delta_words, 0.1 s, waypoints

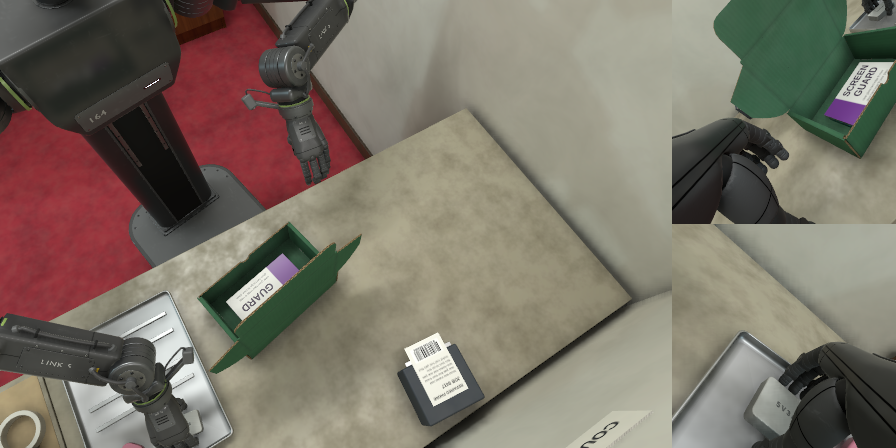R -260 932 -16, 1 100 -3, 39 -4 -92, 54, tips 13 6 105, 18 73 105, 3 73 105, -11 73 102, -23 75 92. L -46 777 466, 0 100 0, -42 0 91, 60, tips 13 -3 105, 18 -76 106, 3 -76 105, -11 -76 102, -23 -75 91. Base. Camera 950, 2 92 40, 100 -3 0

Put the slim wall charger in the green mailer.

R right 0 tipaway 0 close 9t500504500i500494500m500496500r500496500l500495500 L right 0 tipaway 0i500500500m500500500r500500500 B500500500
